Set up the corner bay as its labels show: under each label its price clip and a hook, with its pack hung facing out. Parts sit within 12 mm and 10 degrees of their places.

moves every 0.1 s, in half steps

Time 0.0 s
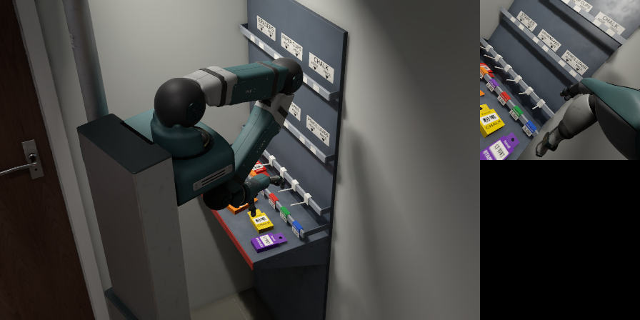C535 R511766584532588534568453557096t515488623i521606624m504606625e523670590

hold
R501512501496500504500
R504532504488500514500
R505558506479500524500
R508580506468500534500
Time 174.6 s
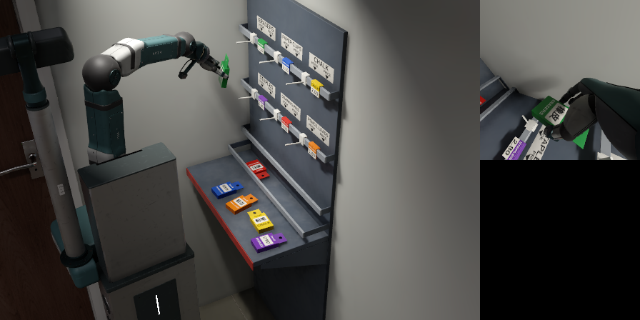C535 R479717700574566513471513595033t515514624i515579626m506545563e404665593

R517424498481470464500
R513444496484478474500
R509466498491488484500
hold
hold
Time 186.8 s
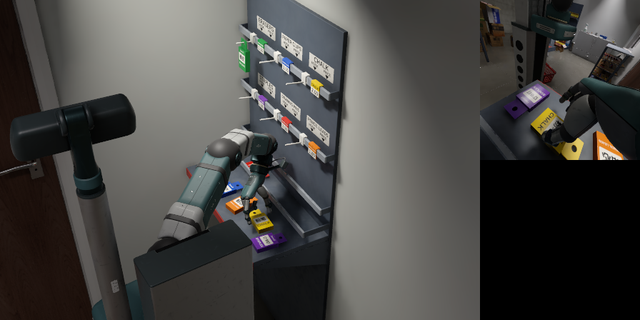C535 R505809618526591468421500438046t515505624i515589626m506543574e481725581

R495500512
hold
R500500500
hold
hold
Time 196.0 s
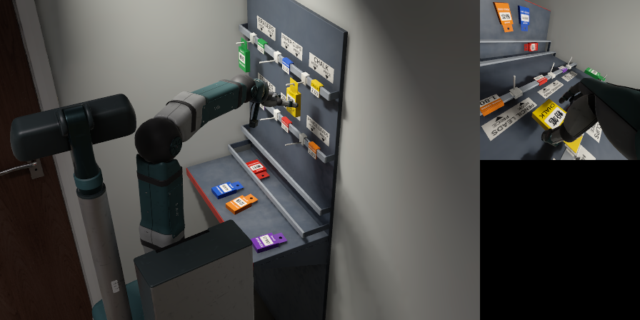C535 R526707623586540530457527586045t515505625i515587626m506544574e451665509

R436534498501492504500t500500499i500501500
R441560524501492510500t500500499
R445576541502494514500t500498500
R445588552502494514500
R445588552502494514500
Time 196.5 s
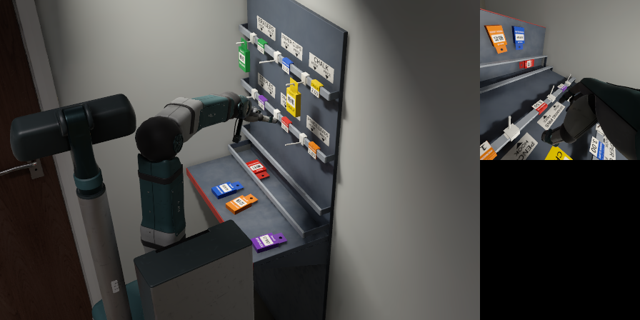C535 R511726631580548536450521584045t515505624i515588626m506544574e451665511

R443586551502494514500
R442586552501494516500
R443588554499494514500
R443586554501494513500
R442586552501496513500
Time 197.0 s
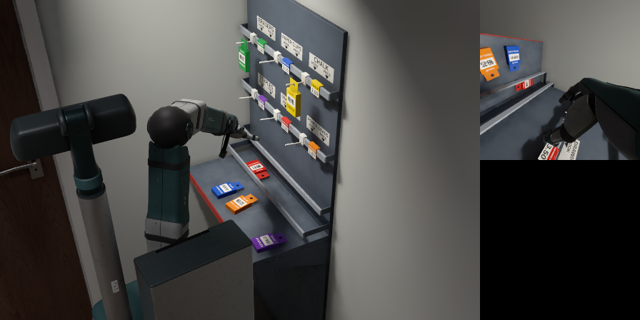C535 R497749645572557540444514581045t515505624i515588626m506544574e455668526

R443586551501496516500
R443588551499496514500
R442586552499496514500
R442586552499498514500
R443588551499498514500
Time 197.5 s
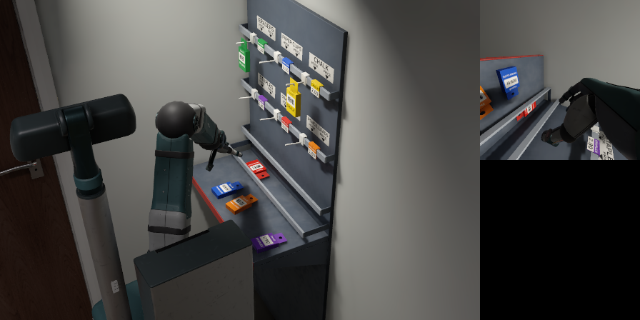C535 R483772658563567540441508580045t515505624i515588626m506544574e457675546

R443586551498498513500
R442586552498498513500
R442586552499498514500
R442586552499500514500
R443586551498500513500
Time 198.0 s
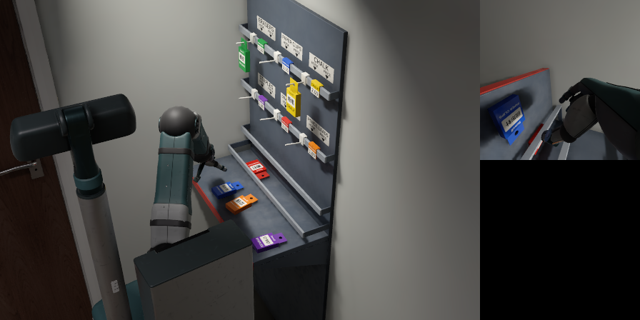C535 R469795672554575539440502580045t515505624i515588626m506544574e455690566

R446584548498500513500
R454570541498500510500
R464552532498500507500
R479526516
R491508505501500501500
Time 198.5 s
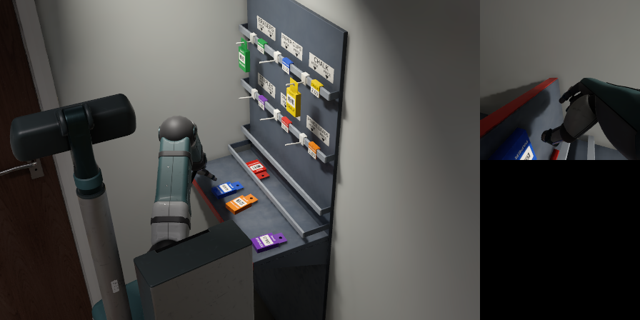C535 R460810680549579538440500580045t515505624i515588626m506544574e452703577

hold
hold
B499500500
B492500500
B479500500
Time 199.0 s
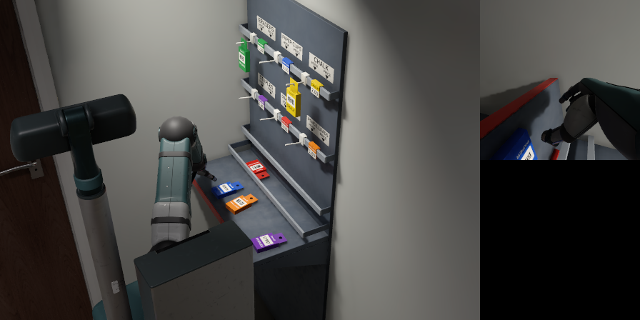C535 R461810678549578538440499580045t515506624i515588626m506544574e452703576

B463500500
R502496496 B451500499
B443500499
B440500499
B441500500
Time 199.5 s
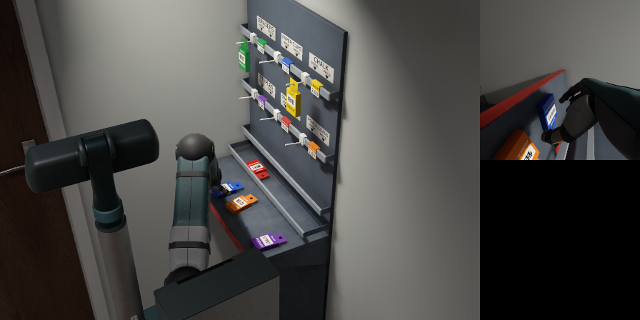C535 R475809654549578538440499580045t515505624i515588626m506544574e465703554

B446500500
B456500500
B470500499
B486500500
hold
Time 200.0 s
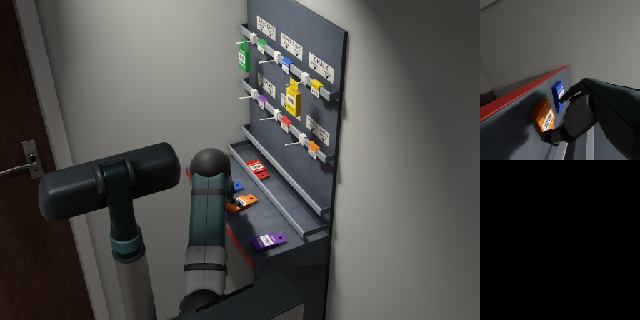C535 R484809640549578538440499580045t515505624i515588626m506544574e475703537

hold
hold
hold
hold
hold
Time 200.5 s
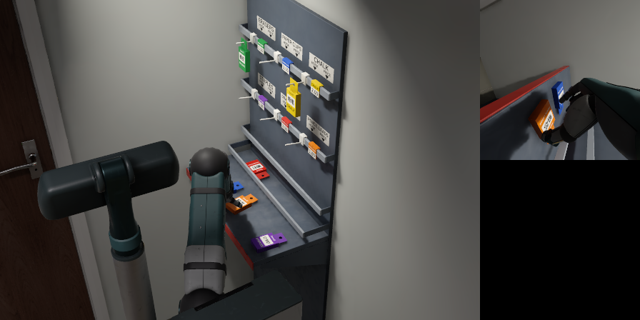C535 R483809640549578538440499580045t515505624i515588626m506544574e475703537

R508512503
R516524509
R519530512500502497500
R518528511
R516524512
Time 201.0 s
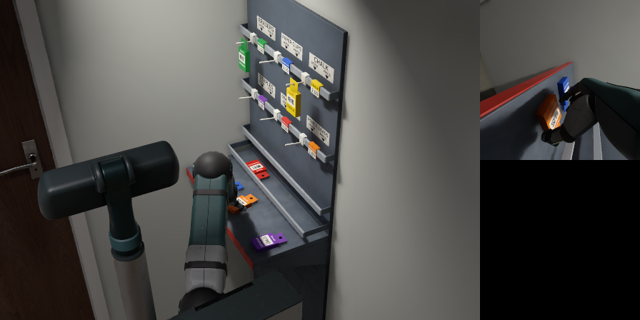C535 R487815643550578537441500580045t515505624i515588626m506544574e476708540

R515524511500502500500
R510514508
hold
hold
hold
Rt500505500i500496500
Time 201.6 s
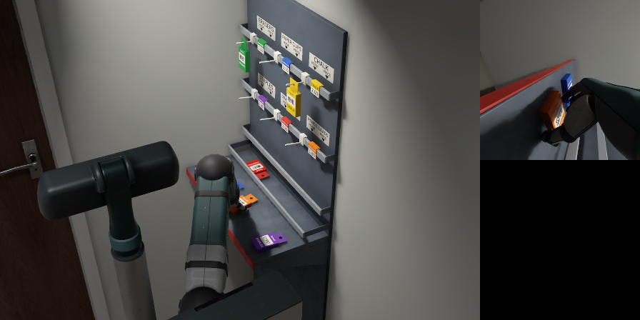C535 R489818644551578537441500581045t515505624i515588626m506544574e477711542

R500500500
Rt500505500i500496500
Rt500504500i500496500
Rt500504500i500496500
Ri500495500
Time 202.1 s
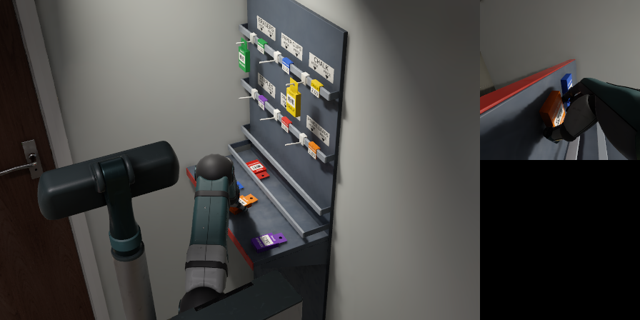C535 R489818644551578537441500581035t515512624i515581626m506544574e477711542

Rt500503500i500495500
Rt501500500i500499500
Rt501505500i501495500m500500499
Rt501511499i501490499m500500497
Rt500513498i501488498
Rm500500497
Rt500514498i501486498m500500497
Rm500500497
Rm500500497
R499498499
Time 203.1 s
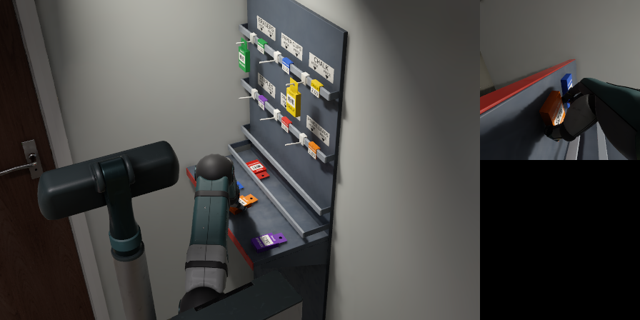C535 R489818644551578537441500581031t515515624i515578625m506544568e477711542

R489482491500498500500m500500497
R478464482501496499500
R479450476504494496500m500500497
R490448471510492491500
R516446464522490480500
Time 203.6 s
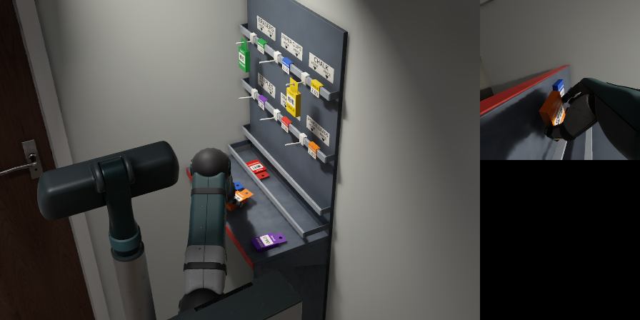C535 R485809639552575542438499578031t515515624i515578625m506544564e476702537

R542444457534488469500m500501499
R556444455540490461500
R561444454540492458500
R562442455541496455500
R563442454539500454500
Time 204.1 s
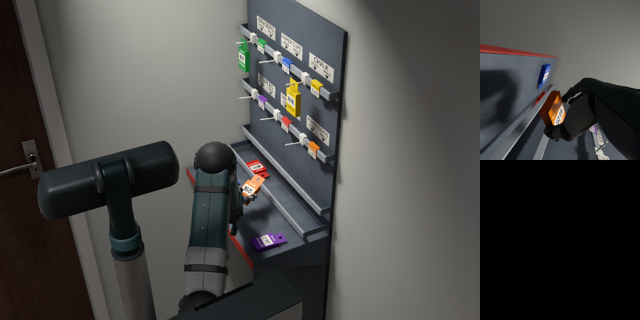C535 R498792629566536566431496572032t515515624i515578625m506545563e480694530

R563444457538504452500
R563446460537508451500
R563448460537512451500
R563448462535514452500
R563450462534518451500
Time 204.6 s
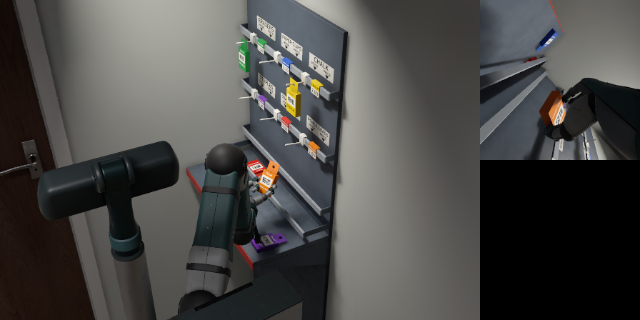C535 R514776618575484564435501576032t515515624i515578625m506545563e486697531

R561448464532520452500
R560450465529522455500
R555454469528524459500
R544466477522520467500
R530478486514514477500
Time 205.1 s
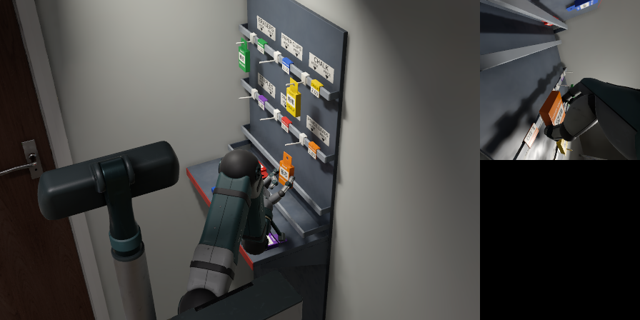C535 R527762609571442541451503587032t515515624i515578625m506545563e494703534

R516488491508508488500
hold
hold
hold
B505500500
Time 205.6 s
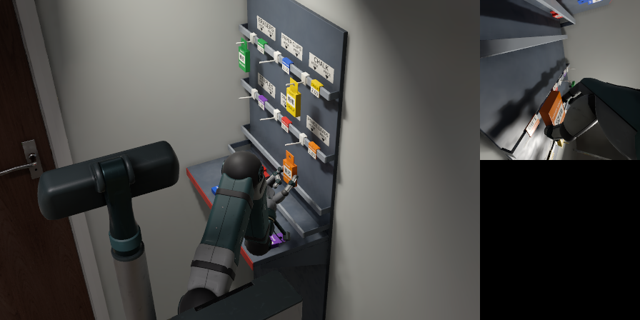C535 R529760607569437537454502589032t515515624i515578625m506545563e495705535

B517500500
B531500499
B537500499
R500500503 B533500499
B518500500
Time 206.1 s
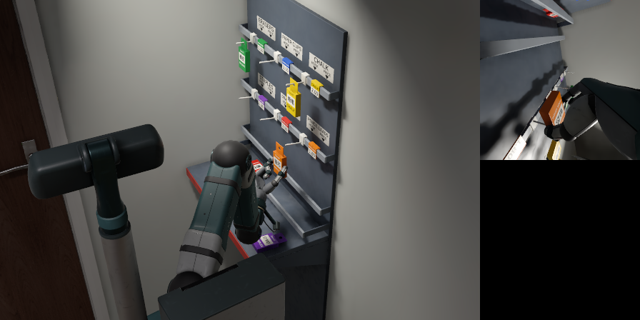C535 R521760621569437537455502589032t515515624i515578625m506545563e488705547

hold
hold
hold
hold
hold
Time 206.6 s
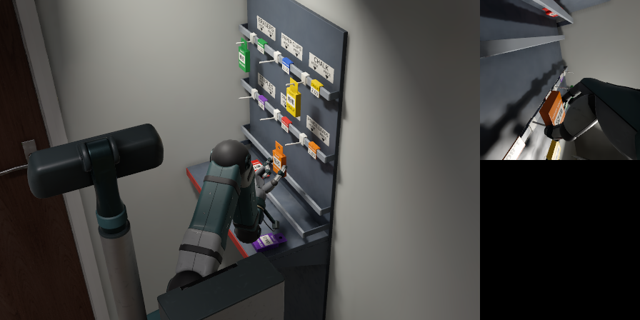C535 R522760621569437537454502589032t515515624i515578625m506545563e488705548

hold
R507500505503500500500
R515500511504502499500
R519502512
R518500511501502501500
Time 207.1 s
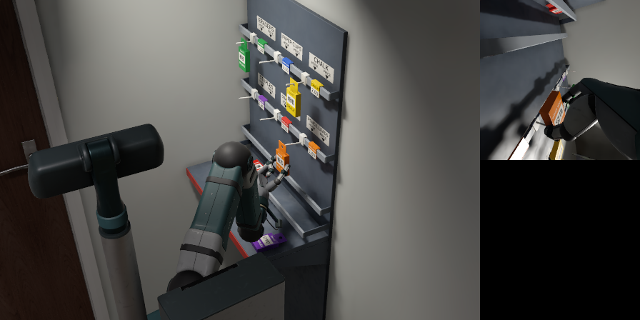C535 R525760622569436535456500590032t515515624i515578625m506545563e489706548

R519500510
R519502510
R522504510499502501500
R523502511499502501500
R521502511501502501500
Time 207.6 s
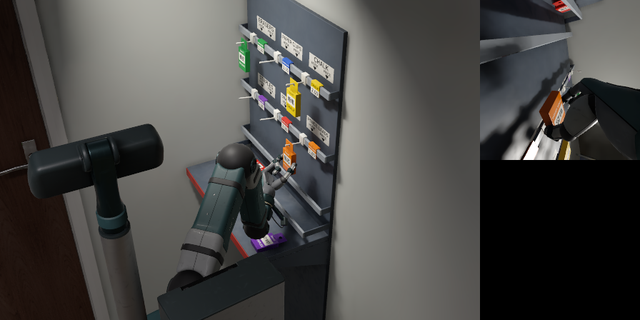C535 R530761625571437533457500590032t515515624i515578625m506545563e491708549

R516502509
R511504506
R507504502
R503502500
hold
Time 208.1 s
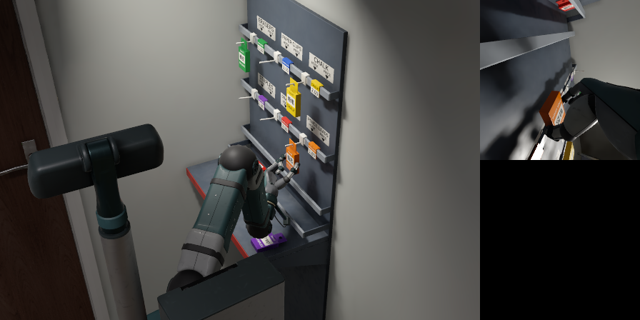C535 R532761626571438532458499591032t515514624i515578625m506545563e492710549

hold
R500500500500500500500t501507499i501493499
Rt499500500i500499500
Rt500498500i500502500
Rt500496500i500504500
Rt500492500i500509500m500499503
Rt501492500i500508500m500499507
Rt501496500i500505500m500498507
Ri500501500m500500506
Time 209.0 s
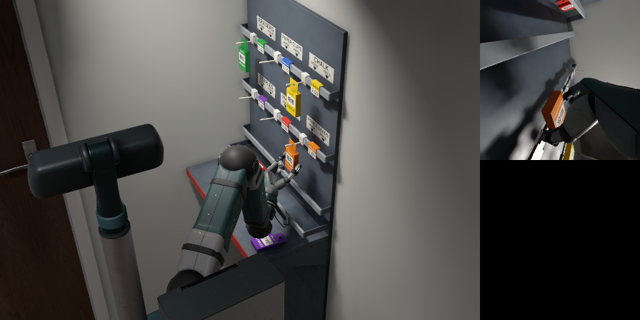C535 R532762626571438532458499591045t515505624i515588625m506543569e492710549

Rm500500505
hold
hold
R479500489500498500500
R459500478499494501500
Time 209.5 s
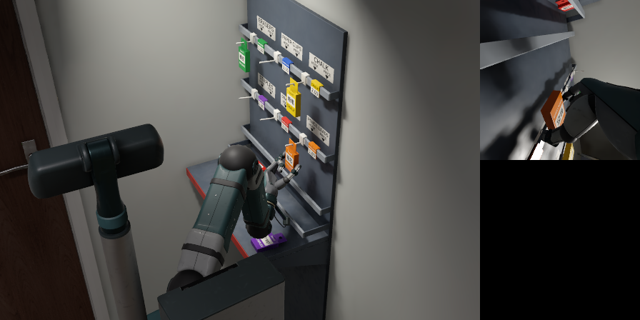C535 R531762625571438533457499590045t515506624i515588625m506543574e492709549

R446506470497490505500
R447512467494488511500
R459530464485486525500
R468542461477484540500
R475550460472484547500
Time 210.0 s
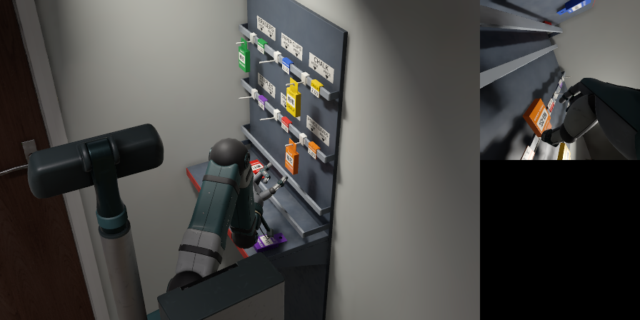C535 R519768617576455547447500585045t515506624i515588625m506543574e486702546

R477550462472488549500
R477552462470490551500
R477552462470494551500
R478552463470498551500
R479552465469500552500
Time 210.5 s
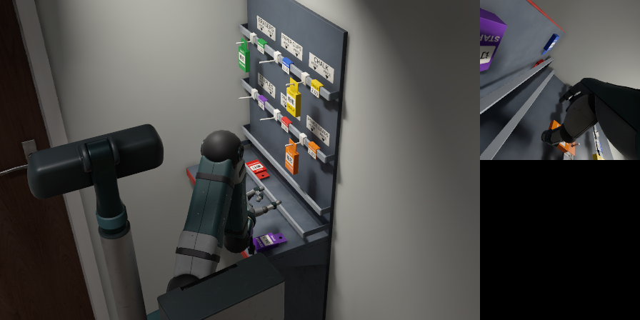C535 R513784608581506558442496581045t515506624i515588625m506543574e483691538

R479550465469504552500
R478550466469508552500
R478552466470510551500
R479552468469514549500
R479552471469516546500
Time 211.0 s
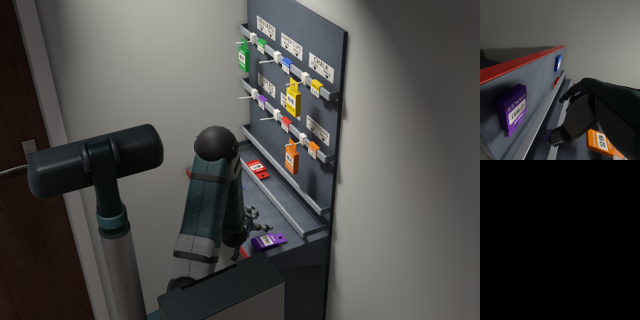C535 R507800598570556544451494587045t515506624i515588625m506543574e480683530

R482546474471516542500
R484538479477514531500
R489526485485512522500
R493514493489506512500
hold
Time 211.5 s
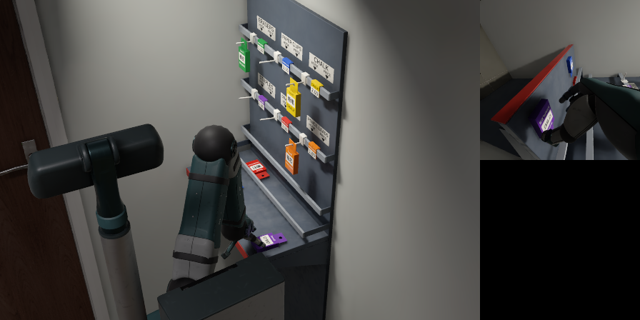C535 R503809592557579524462499593045t515506624i515588625m506543574e480682528

R500500500499500501500
R500500500
hold
hold
R510512505
R518526508500502497500
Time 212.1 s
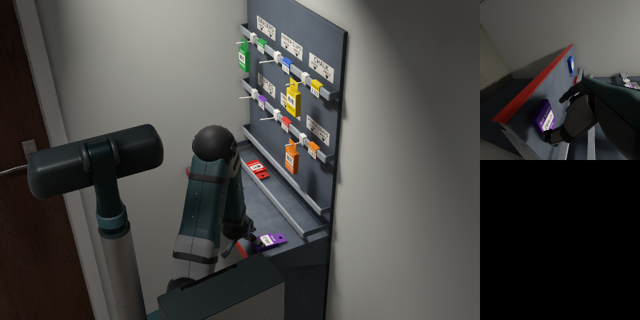C535 R504810592557579523463499593045t515506624i515588625m506543574e480682529

R521530511
R519528510499502499500
R519526507
R518522505501502499500
R511514503501502499500
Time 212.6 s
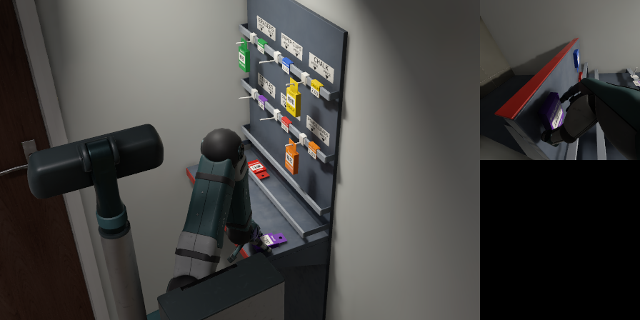C535 R509817595558578522465500594045t515506624i515588625m506543574e484689535

hold
hold
hold
Rt500506500i500495500
hold
Rt500505500i500495500
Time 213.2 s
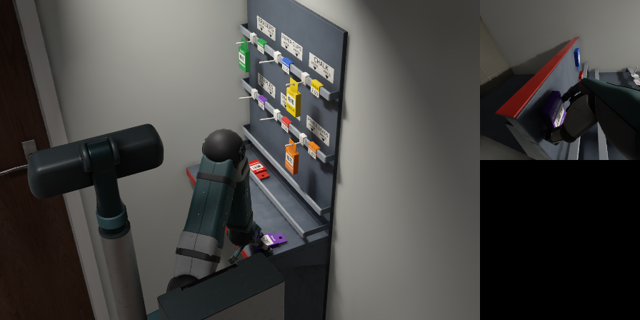C535 R510818595558578522465500594039t515510624i515584625m506543574e484689536

Rt500505500i500495500
Ri500495500
Rt500504500i500495500
Rt500501500i500498500
Rt500506500i500494500m500500499
Rt501511499i501489499m500500497
Rt501513499i501488498
Rt501515498i502486498m500500497
